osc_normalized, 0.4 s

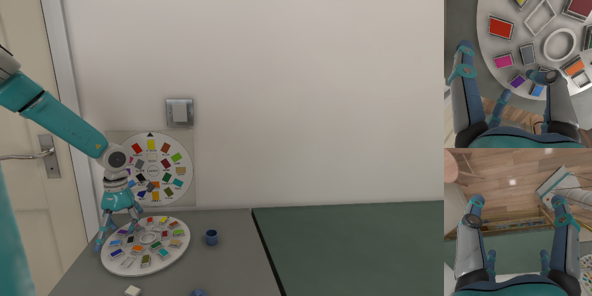R 360 -453 404, 0 0 -100, 0 100 0, 126, tips 0 -73 123, 72 0 123, 0 72 123, -72 0 123. L 258 640 29, 0 0 -100, 56 -83 0, 39, tips 0 26 123, 85 0 117, 0 -26 123, -86 0 117. Base. Head 49 15. Camera 137 70 399, 64 73 -25, 75 -66 0

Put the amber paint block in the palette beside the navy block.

[0.000, 0.000, 0.000, 0.000, 0.000, 0.000, -1.00, 0.000, 0.000, 0.000, 0.000, 0.000, 0.000, 0.000, 0.000, 0.000, 0.000, 0.000, 0.000, -0.101, -0.138, 0.123, 0.003, 0.000, 0.012, 0.36, 0.000, 0.000, 0.000, 0.040, 0.000, -0.032, 0.000, 0.000, 0.000, -0.022, 0.000, -0.016, 0.000, 0.000, 0.000, 0.000, 0.000]
